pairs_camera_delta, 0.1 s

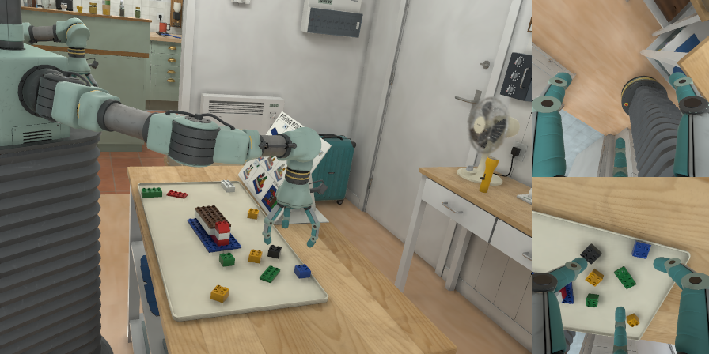R 56 146 1182, -12 93 35, 7 36 -93, 104, tips 0 -60 147, 52 30 147, -52 30 147. L -711 -304 1761, -12 93 35, 99 8 10, 142, tips 0 82 147, 71 -41 147, -71 -41 147. Base. Camera 648, 12 -93 -35

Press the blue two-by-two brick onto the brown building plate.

R: position x=+38 y=+30 z=-21 rotation rx=+1.2 ry=-11.1 rz=-4.3 grip=+1 thumb thumb_x=+0 thumb_y=+0 thumb_z=+0 index index_x=+0 index_y=+0 index_z=+0 middle middle_x=+0 middle_y=+0 middle_z=+0 | L: position x=+0 y=+0 z=+0 rotation rx=-0.1 ry=+0.0 rz=+0.0 | base forward=+0 left=+0 turn_left=+0.0
